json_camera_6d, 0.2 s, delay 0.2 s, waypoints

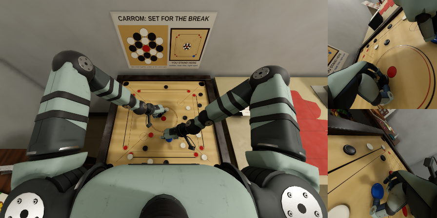R 31 169 670, -1 46 89, -100 -1 0, 28, tips 13 11 91, 13 68 91, 5 37 62, -8 34 55. L -26 42 738, 0 46 89, -86 44 -24, 14, tips 14 -20 90, 15 -58 91, 6 -37 55, -8 -35 49. Base. Head 0 62. Camera 683, 0 -47 -88
{"right": {"position": [0.031, 0.169, 0.670], "rotation": [-0.009, 0.889, -0.458, -1.000, -0.012, -0.003], "gripper": 0.028, "thumb": [0.013, 0.011, 0.091], "index": [0.013, 0.068, 0.091], "middle": [0.005, 0.037, 0.062], "ring": [-0.008, 0.034, 0.055]}, "left": {"position": [-0.026, 0.042, 0.738], "rotation": [0.502, 0.767, -0.399, -0.865, 0.444, -0.236], "gripper": 0.014, "thumb": [0.014, -0.020, 0.090], "index": [0.015, -0.058, 0.091], "middle": [0.006, -0.037, 0.055], "ring": [-0.008, -0.035, 0.049]}, "base": [0.000, 0.000, 0.000], "head": [-0.001, 1.082]}

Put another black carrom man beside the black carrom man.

{"right": {"position": [0.030, 0.174, 0.681], "rotation": [-0.021, 0.888, -0.460, -1.000, -0.023, 0.003], "gripper": 0.029, "thumb": [0.012, 0.010, 0.090], "index": [0.013, 0.069, 0.091], "middle": [0.005, 0.037, 0.062], "ring": [-0.008, 0.034, 0.054]}, "left": {"position": [-0.029, 0.046, 0.749], "rotation": [0.506, 0.764, -0.399, -0.862, 0.447, -0.238], "gripper": 0.000, "thumb": [0.014, -0.023, 0.089], "index": [0.015, -0.054, 0.090], "middle": [0.006, -0.037, 0.056], "ring": [-0.008, -0.034, 0.049]}, "base": [0.000, 0.000, 0.000], "head": [-0.001, 1.082]}
